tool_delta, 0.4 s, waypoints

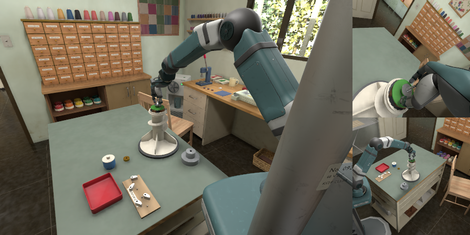R -92 359 850, 0 100 0, -54 1 84, 26, tips 15 18 124, 15 76 125, 6 43 74. Base. Camera 635, 1 46 89, 100 -2 0

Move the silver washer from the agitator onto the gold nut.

R500500506500500500499t500502500i500498500m500500500 B500500500
